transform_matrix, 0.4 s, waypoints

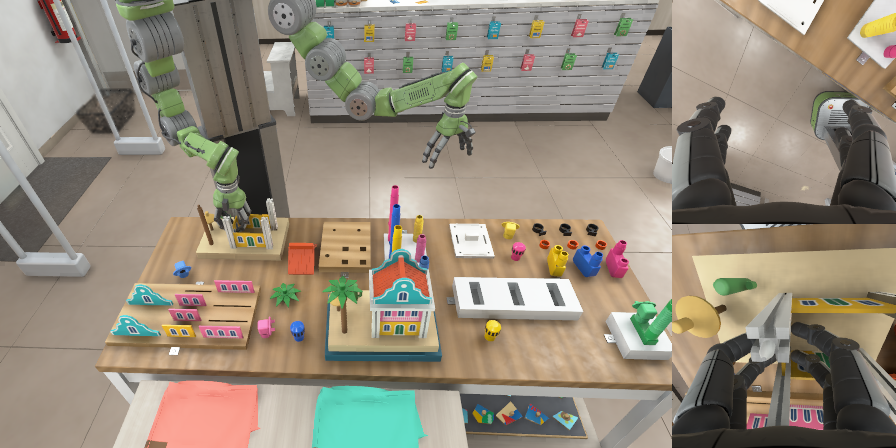R 312 -154 82, -3 -7 -100, 50 86 -7, 15, tips 18 -16 146, 18 16 147, -18 15 146, -18 -15 147. L 464 538 202, 0 0 -100, 0 -100 0, 126, tips 18 74 147, 18 -74 147, -18 -74 147, -18 74 147. Base. Camera 1361 -267 986, -67 30 -68, 44 90 -4
right matrix: -0.867 0.497 -0.032 0.312 0.498 0.865 -0.067 -0.154 -0.005 -0.074 -0.997 0.082; gripper: 0.015; thumb: 0.018 -0.016 0.146; index: 0.018 0.016 0.147; middle: -0.018 0.015 0.146; ring: -0.018 -0.015 0.147
left matrix: 1.000 0.000 -0.001 0.464 0.000 -1.000 -0.001 0.538 -0.001 0.001 -1.000 0.202; gripper: 0.126; thumb: 0.018 0.074 0.147; index: 0.018 -0.074 0.147; middle: -0.018 -0.074 0.147; ring: -0.018 0.074 0.147
base: 0.000 0.000 0.000

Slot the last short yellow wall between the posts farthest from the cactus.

right matrix: -0.865 0.500 -0.031 0.312 0.501 0.863 -0.061 -0.154 -0.004 -0.068 -0.998 0.097; gripper: 0.016; middle: -0.018 0.016 0.146; ring: -0.018 -0.016 0.147
left matrix: 1.000 0.000 0.000 0.464 0.000 -1.000 0.000 0.538 0.000 0.000 -1.000 0.202
